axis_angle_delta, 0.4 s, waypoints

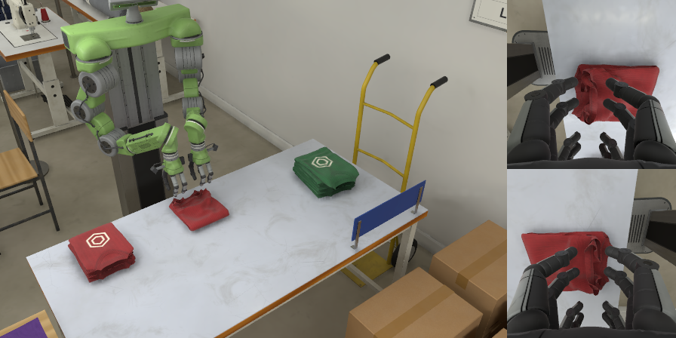R 357 -58 102, 6 0 -100, -100 1 -6, 40, tips 19 -28 147, 18 28 147, -18 28 147, -18 -28 147. L 358 66 102, 6 0 -100, 100 -1 6, 40, tips 19 28 147, 18 -28 147, -18 -28 147, -18 27 147. Base. Camera 1867 -746 1322, -67 48 -57, 59 81 -1

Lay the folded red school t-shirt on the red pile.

right position: 14.5 -0.1 -1.8; rotation: 0.01 1.00 -0.06 12.1; gripper: 4.0; thumb: 0.0 0.0 0.0; index: 0.0 0.0 0.0; middle: 0.0 0.0 0.0; ring: 0.0 0.0 0.0
left position: 14.6 -0.2 -1.8; rotation: 0.02 1.00 -0.04 11.9; thumb: 0.0 0.0 0.0; index: 0.0 0.0 0.0; middle: 0.0 0.0 0.0; ring: 0.0 0.0 0.0
base: 0.0 0.0 0.0
